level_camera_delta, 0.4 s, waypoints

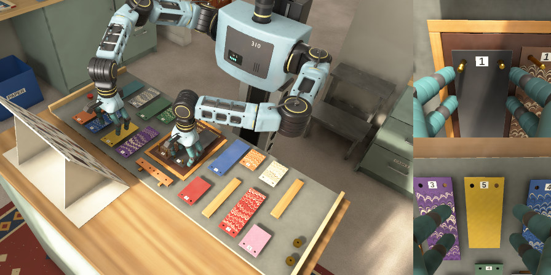R -270 778 811, 0 100 0, -78 0 62, 63, tips 19 -40 131, 19 40 131, -19 40 131, -19 -40 131. L -21 823 722, 1 100 0, -78 0 62, 53, tips 19 34 131, 19 -35 131, -19 -35 131, -19 35 131. Base. Camera 862, 5 71 70, 100 -6 0

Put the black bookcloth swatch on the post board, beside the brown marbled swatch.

R500500500500500500501t500500500i500500500m500500500r500500500 L500505500500500500505t500503500i500497500m500497500r500503500 B500500500
